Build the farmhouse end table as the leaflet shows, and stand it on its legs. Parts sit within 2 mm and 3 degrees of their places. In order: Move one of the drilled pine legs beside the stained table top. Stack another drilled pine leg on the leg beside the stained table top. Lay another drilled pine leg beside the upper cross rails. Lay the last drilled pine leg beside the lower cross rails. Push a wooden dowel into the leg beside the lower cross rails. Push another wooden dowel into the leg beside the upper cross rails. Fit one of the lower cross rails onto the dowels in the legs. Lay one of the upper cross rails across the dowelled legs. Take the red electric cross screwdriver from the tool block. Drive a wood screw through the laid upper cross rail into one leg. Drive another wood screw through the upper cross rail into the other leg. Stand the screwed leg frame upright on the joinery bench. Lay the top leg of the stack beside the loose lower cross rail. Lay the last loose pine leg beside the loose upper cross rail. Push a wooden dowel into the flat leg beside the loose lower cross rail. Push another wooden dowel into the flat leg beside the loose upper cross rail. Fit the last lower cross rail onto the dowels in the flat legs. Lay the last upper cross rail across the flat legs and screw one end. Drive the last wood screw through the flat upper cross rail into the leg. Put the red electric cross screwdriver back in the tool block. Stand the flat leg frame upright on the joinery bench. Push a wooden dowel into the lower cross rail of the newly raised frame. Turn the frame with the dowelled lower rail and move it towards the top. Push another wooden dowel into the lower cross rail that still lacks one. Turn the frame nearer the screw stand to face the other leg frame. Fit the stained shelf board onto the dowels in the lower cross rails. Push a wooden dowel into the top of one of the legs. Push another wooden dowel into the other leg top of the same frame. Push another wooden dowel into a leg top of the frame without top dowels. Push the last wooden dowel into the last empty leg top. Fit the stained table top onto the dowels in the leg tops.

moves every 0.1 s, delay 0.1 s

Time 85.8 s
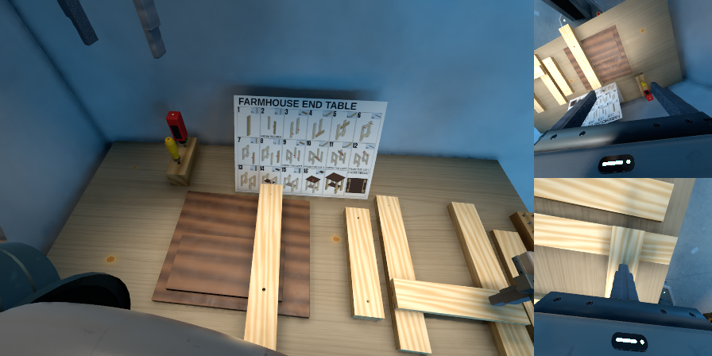C553 R641683286500600500489500401000e660587210 L439557359500600500405500532128e370523323 E519553

R414499508
R415499509
R419500508
R430500507
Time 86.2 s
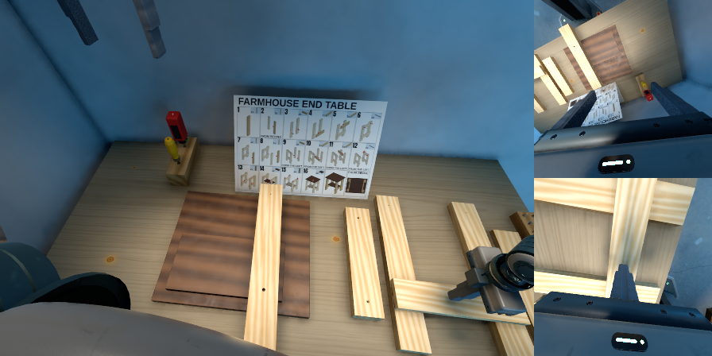C553 R614683289500600500489500401000e655598219 L439557359500600500405500532128e370523323 E519553

R444502505
R462507503e486521521
R478514501
R490517500
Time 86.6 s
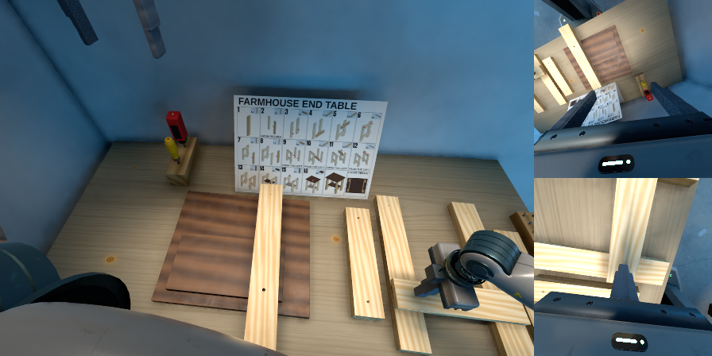C553 R598684291500600500489500401000e650607226 L439557359500600500405500532128e370523322 E519553

R496518500
R498516499
R499515499
R500514499
